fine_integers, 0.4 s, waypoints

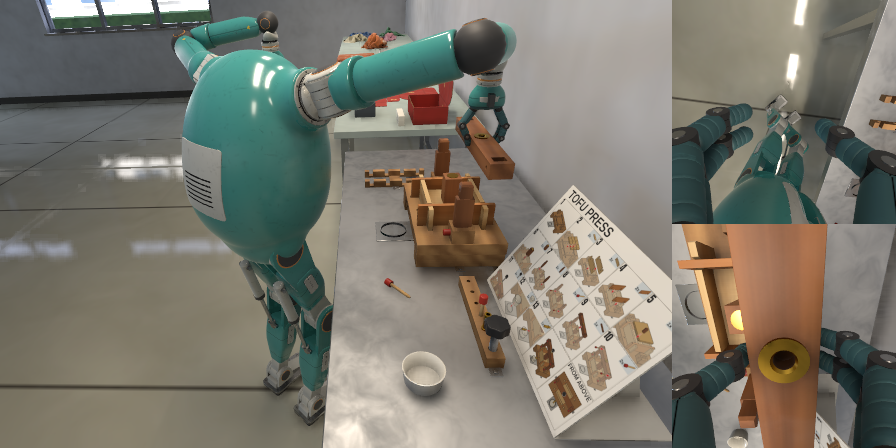R 381 -437 1025, 1 1 -100, 66 -75 0, 50, tips 0 -34 145, 12 33 146, -12 33 146. L 310 330 1067, 0 0 -100, 71 -70 0, 56, tips 0 37 146, 12 -36 147, -12 -36 146. Base. Camera -663 -904 1418, 61 61 -51, 68 -73 -5
38060,-43702,102463,-29377,-11002,-229,5000,0,-3381,14511,1152,3335,14636,-1152,3324,14633,30996,33007,106730,28970,12135,68,5586,0,3695,14556,1152,-3593,14676,-1151,-3610,14645,0,0,0

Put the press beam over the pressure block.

34401,-38705,102668,-29320,-10982,-190,3542,0,-899,13812,1152,1349,14146,-1151,1337,14142,31004,33008,106765,28966,12129,92,5622,0,3779,14556,1151,-3603,14679,-1152,-3580,14642,2,-2,3
